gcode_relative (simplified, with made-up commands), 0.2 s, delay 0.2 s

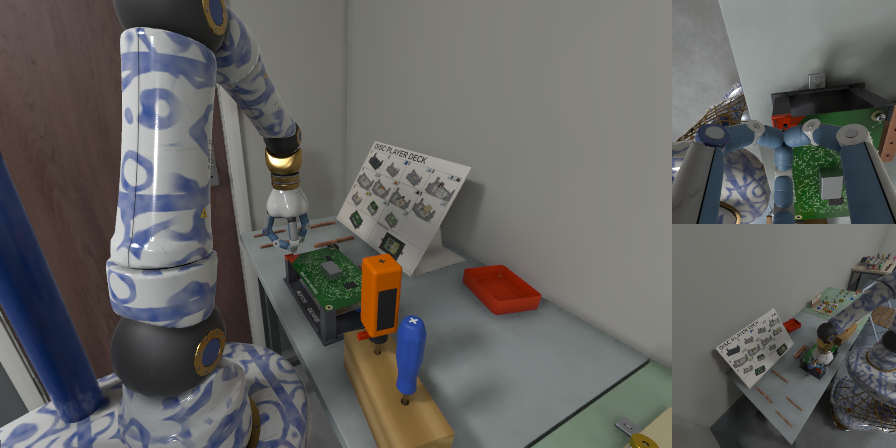R 349 247 91, 1 0 -100, 66 -75 0, 3, tips 0 -9 132, 8 4 133, -9 5 132. Base. Camera 38 -328 437, 56 73 -40, 79 -61 0

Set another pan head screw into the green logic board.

G91 G1 X0.7 Y-1.0 Z-2.3 A0.0 B0.0 C0.0 S0.0
